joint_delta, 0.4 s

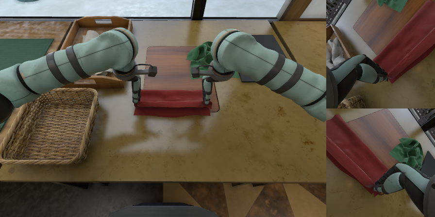R joints 69 48 -47 105 106 -122 104, 509 -140 52, -47 1 -89, 89 -1 -47, 0, tips 11 30 105, 15 40 104, 5 40 106. L joints 78 44 -57 100 106 -116 106, 511 88 52, -47 0 -88, -88 0 47, 0, tips 13 -34 105, 19 -41 105, 5 -39 106. Torso joints 143. Base. Head 0 43. Camera 210 0 486, 52 0 -85, 0 -100 0

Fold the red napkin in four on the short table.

R485497502512470510498500t503518494i502489496m499495497 L487500500512471510501500t502483494i497510496m499506496 B500500500
